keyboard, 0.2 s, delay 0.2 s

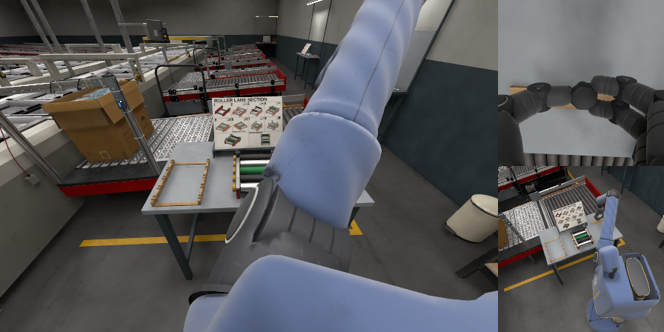R 381 542 916, 1 100 0, -100 1 -3, 17, tips 0 -20 157, 15 20 159, -15 19 159. Base. Head -74 37. Camera 653, 0 60 80, 100 0 0

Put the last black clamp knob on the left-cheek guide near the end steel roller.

> a35 r1 s20 q18 j1 x15
